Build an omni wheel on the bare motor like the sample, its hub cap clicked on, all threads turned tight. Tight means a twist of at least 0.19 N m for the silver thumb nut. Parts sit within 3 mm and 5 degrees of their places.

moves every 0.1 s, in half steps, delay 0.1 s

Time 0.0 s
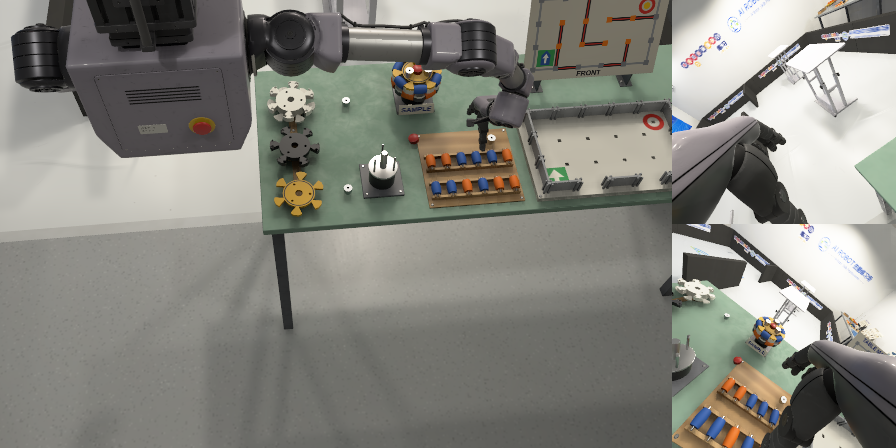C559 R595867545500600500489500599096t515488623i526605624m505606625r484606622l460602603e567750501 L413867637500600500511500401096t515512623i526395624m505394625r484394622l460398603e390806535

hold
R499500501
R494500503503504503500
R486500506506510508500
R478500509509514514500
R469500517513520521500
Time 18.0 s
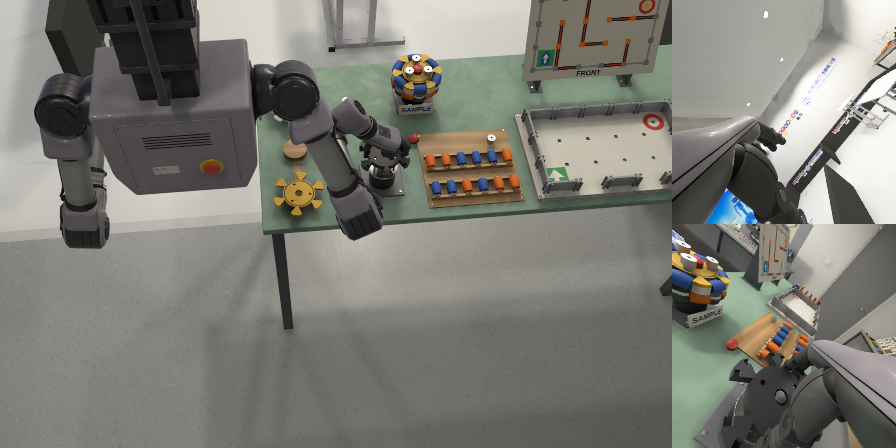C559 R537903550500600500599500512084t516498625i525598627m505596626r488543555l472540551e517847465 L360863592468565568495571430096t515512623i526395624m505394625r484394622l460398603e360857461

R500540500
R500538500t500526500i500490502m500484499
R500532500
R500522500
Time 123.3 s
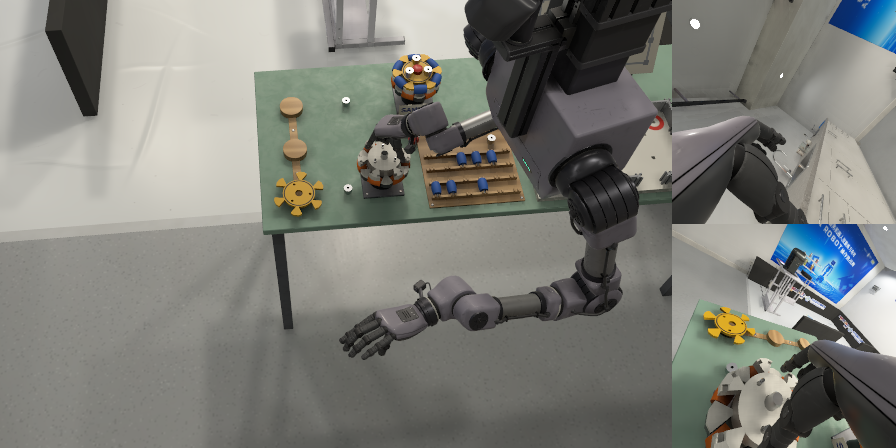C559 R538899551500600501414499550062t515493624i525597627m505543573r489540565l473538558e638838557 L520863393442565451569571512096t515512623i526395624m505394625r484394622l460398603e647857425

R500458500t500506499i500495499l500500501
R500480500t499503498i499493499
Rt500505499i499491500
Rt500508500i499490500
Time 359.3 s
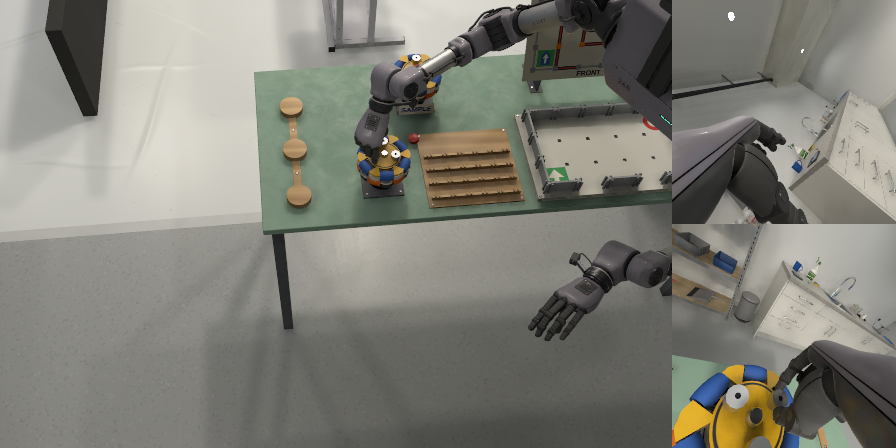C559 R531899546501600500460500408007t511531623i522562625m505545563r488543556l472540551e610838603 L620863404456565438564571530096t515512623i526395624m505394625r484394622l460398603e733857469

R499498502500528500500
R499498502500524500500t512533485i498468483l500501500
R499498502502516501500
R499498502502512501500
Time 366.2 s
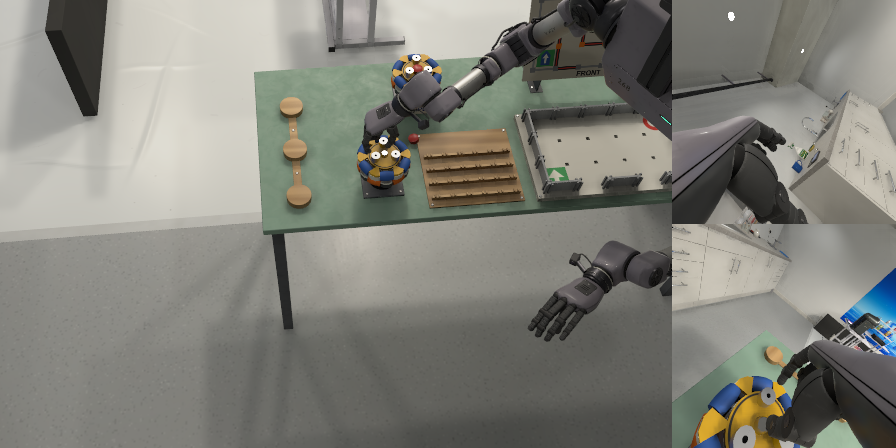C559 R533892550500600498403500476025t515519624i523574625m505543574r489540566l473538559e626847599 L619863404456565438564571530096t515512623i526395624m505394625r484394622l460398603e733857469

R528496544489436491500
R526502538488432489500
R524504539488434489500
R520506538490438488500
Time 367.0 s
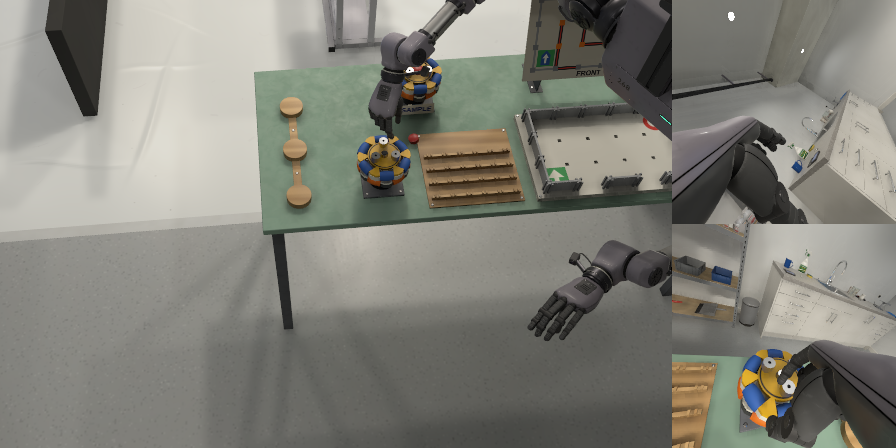C559 R544893567520598496459504409025t515519624i523575625m505543574r489540566l473538560e606808627 L619863405456565438564571530096t515512623i526395624m505394625r484394622l460398603e733857469

R528508538498432486500
R536520552499446488500
R549536567500468492500
R551564573501484496500
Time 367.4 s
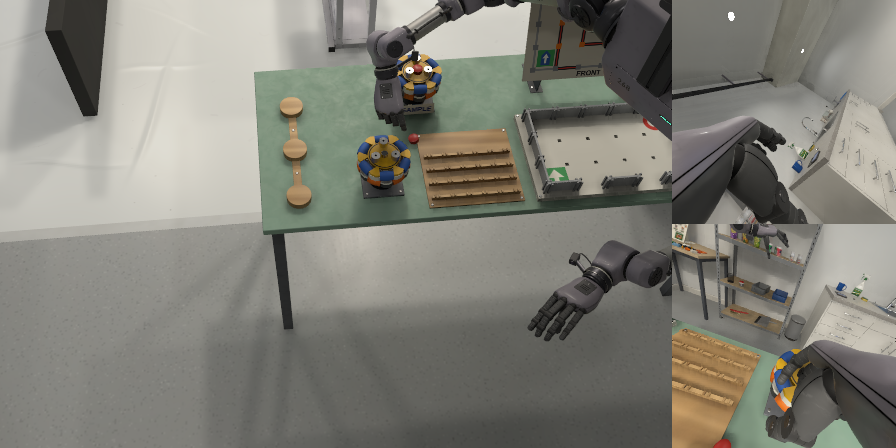C559 R551896576527596504500504400025t515519624i523575625m505543574r489540566l473538560e604815621 L619863404456565438564571530096t515512623i526395624m505394625r484394622l460398603e733857469

R540590557
R524604531
R510606512
R501586502
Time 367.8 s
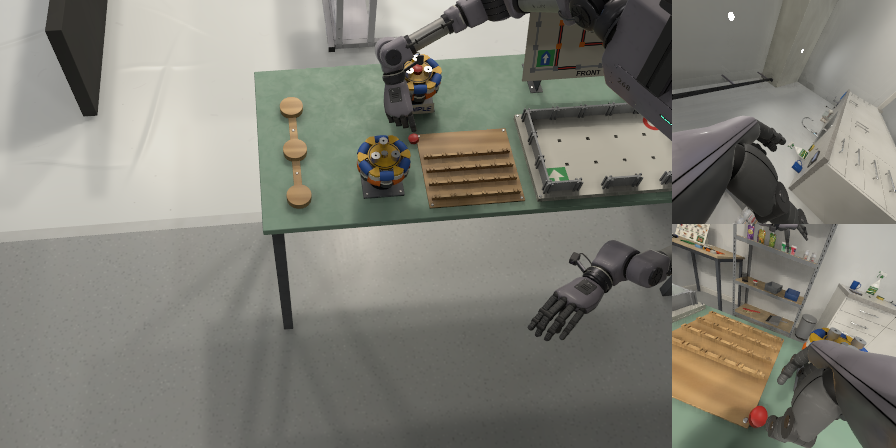C559 R558915587529596505504504400025t515519624i523575625m505543574r489540566l473538560e608824617 L620863405456565438564571530096t515512623i526395624m505394625r484394622l460398603e733857469

R499562496
R498536499
hold
hold
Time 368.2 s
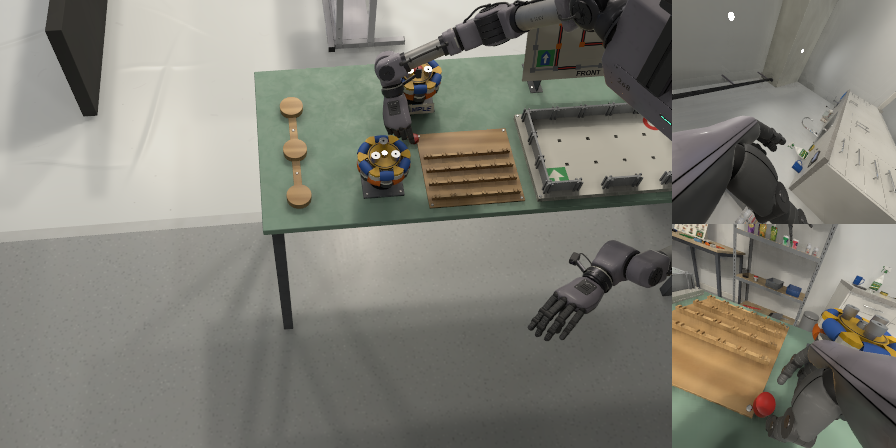C559 R558926587529596505504504400025t515519624i523575625m505543574r489540566l473538560e607835605 L619863404456565438564571530096t515512623i526395624m505394625r484394622l460398603e733857469

R500500500
hold
hold
hold
R505514503499512502500
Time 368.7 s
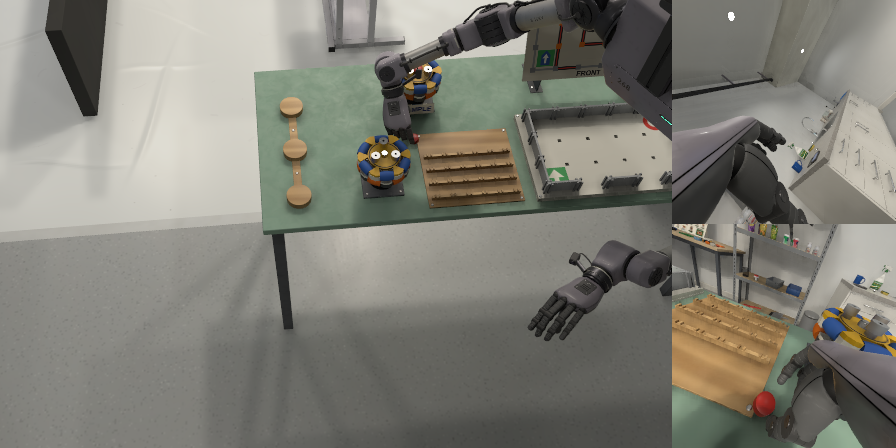C559 R558926586528596506504505400025t515519624i523575625m505543574r489540566l473538560e607835605 L619863405456565438564571530096t515512623i526395624m505394625r484394622l460398603e733857469

R510528505499522504500
R514534506499520504500
R509528503
R502516501
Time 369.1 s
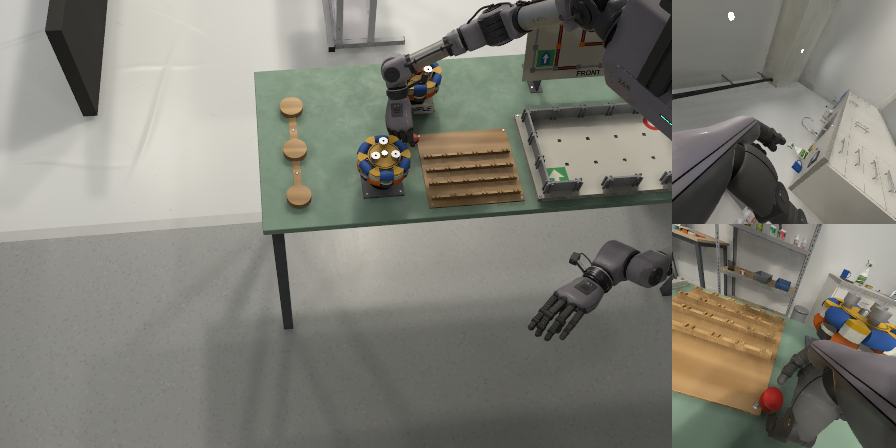C559 R560932587527596502492504400025t515519624i523575625m505543574r489540566l473538560e609836606 L620863405456565438564571530096t515512623i526395624m505394625r484394622l460398603e733857469

R500506500
hold
Rt500501500i500499500
Rt500505500i499496500
Rt500508500i499492500
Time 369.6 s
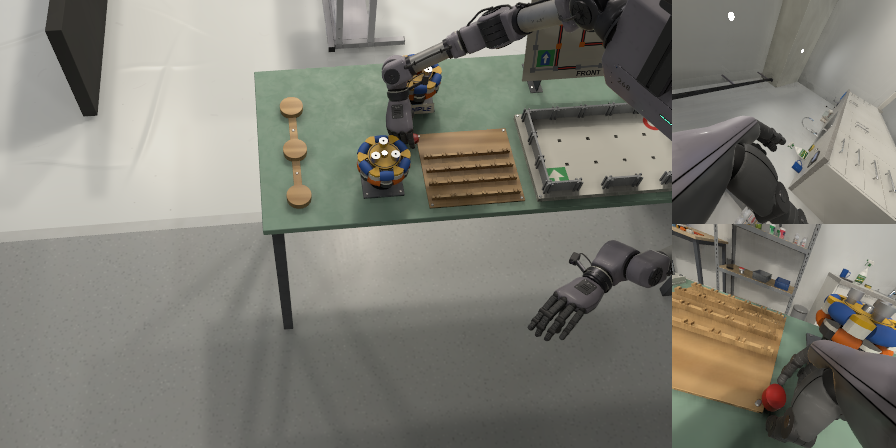C559 R560933587526596502492504400025t515519624i523574625m505543574r489540566l473538560e609837604 L619863405456565438564571530096t515512623i526395624m505394625r484394622l460398603e733857469

Rt500511500i499490500
Rt500510500i499490500
Rt501502500i500497499m500500499r500500499l500500499
Rt501505499i499494498m500500497r500500497l500500497
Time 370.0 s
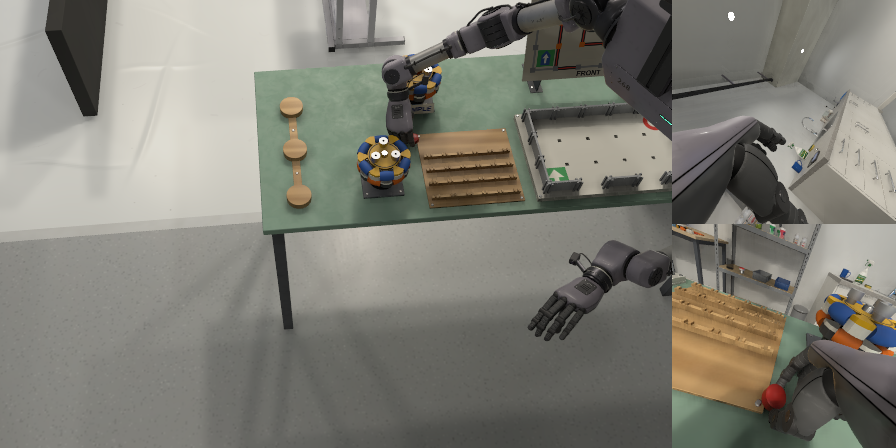C559 R560933587526596502492504400013t515527624i522567626m505543574r489540566l473538560e609837604 L619863405456565438564571530096t515512623i526395624m505394625r484394622l460398603e733857469

Rt501507498i499492497
Rt501510498i499490498m500500497r500500497
R500498500m500500497r500500497l500500498
R500492500m500500497l500500498
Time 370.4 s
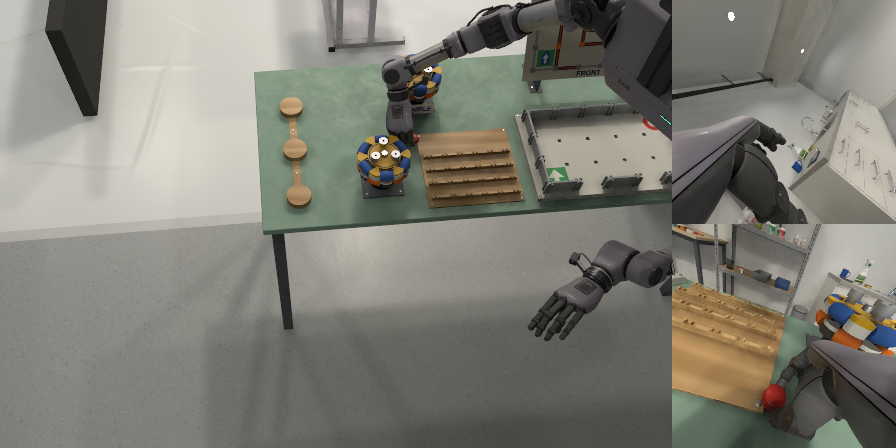C559 R560933587526596502492504400012t514527624i522566625m505543571r489540563l473538557e609837604 L619863405456565438564571530096t515512623i526395624m505394625r484394622l460398603e733857469

R500476500t502509498m500500497r500500497l500500498
R498456501m500500497r500500497l500500498
R495430497501492504500
R493412490500486506500i499491497m500500497r500501497l500501498
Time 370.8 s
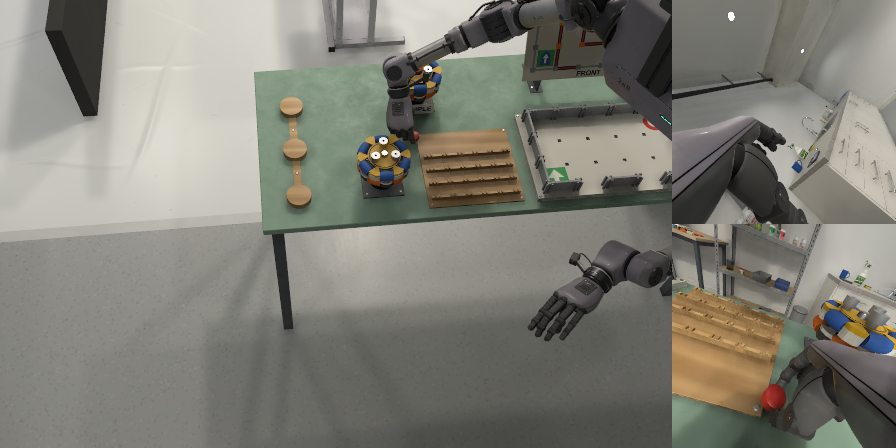C559 R560928587526596502492504400012t514527624i522566626m505543567r489540559l473538554e611834609 L619863404456565438564571530096t515512623i526395624m505394625r484394622l460398603e733857469

R485404469497478509500
R473408452495472512500
R462420434496468514500m500501498r500501499l500501498
R452432422494468514500
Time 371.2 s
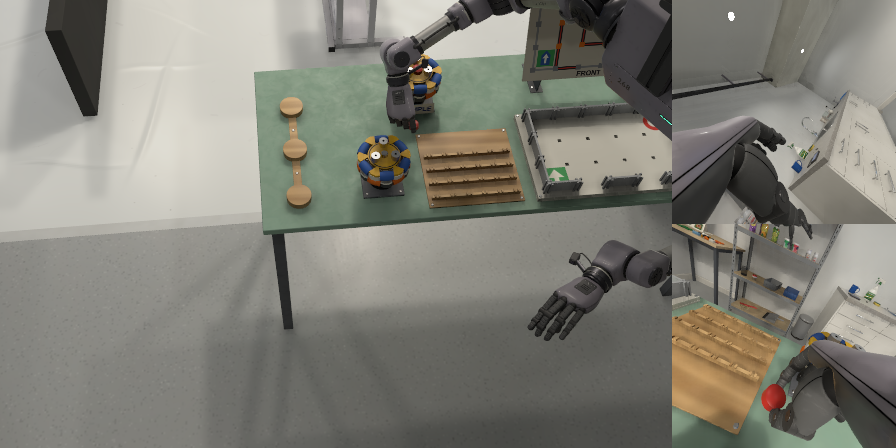C559 R557910582519598505507504400012t514527624i522565625m505543565r488541557l473539553e610821621 L619863405456565438564571530096t515512623i526395624m505394625r484394622l460398603e733857469

R448442415494468514500
R448450415493468512500
R447454418493470512500
R450464423493474511500
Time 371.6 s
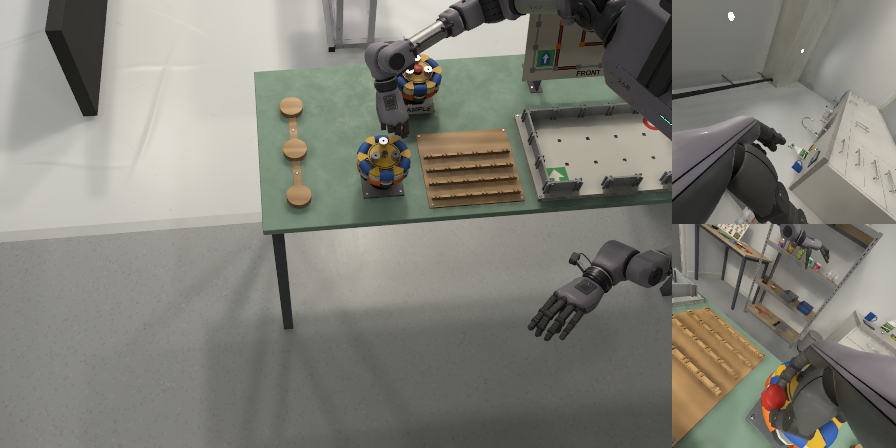C559 R546897565507600504530501405013t514527624i522565625m505544563r488542556l472539551e604825613 L619863405456565438564571530096t515512623i526395624m505394625r484394622l460398603e733857469

R457482431494480508500
R466506448497486505500
R481524470499492504500
R494530487
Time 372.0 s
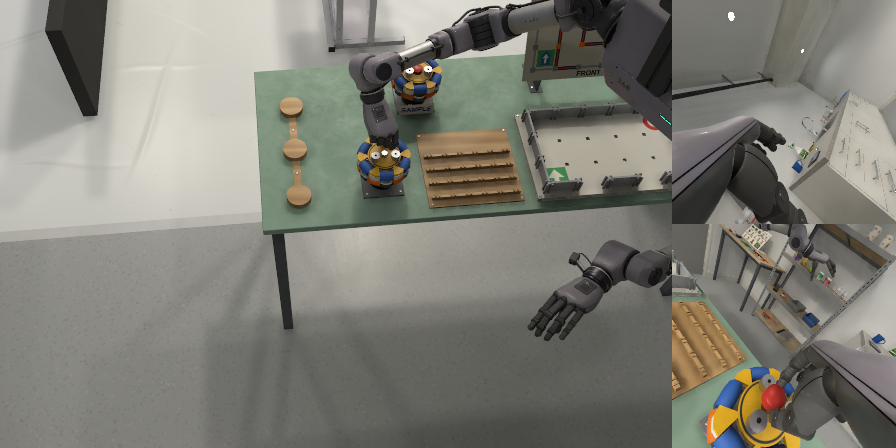C559 R537893551501600500544500410013t514527624i522565625m505544563r488542556l472539551e597834596 L619863405456565438564571530096t515512623i526395624m505394625r484394622l460398603e733857469

R500522500
R500510500500500500500
hold
hold
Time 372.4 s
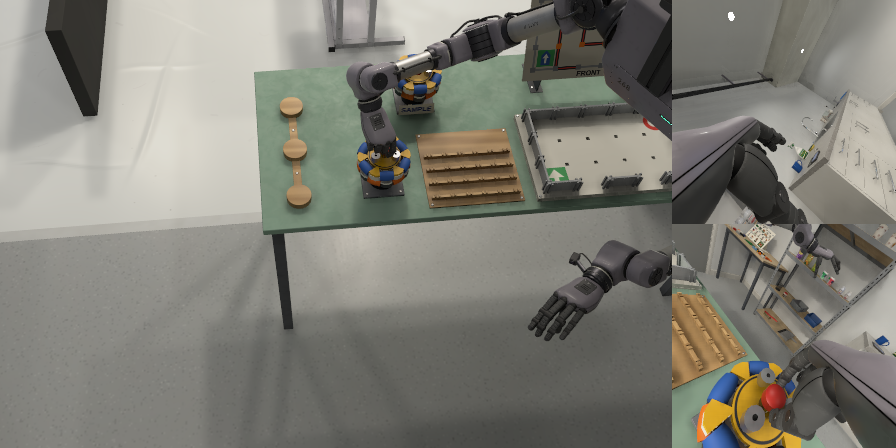C559 R536897549500600500545500411013t514527624i522565625m505544563r488542556l472539551e597836592 L619863405456565438564571530096t515512623i526395624m505394625r484394622l460398603e733857469

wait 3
R500502500
R500506500
R500508500
R500510500
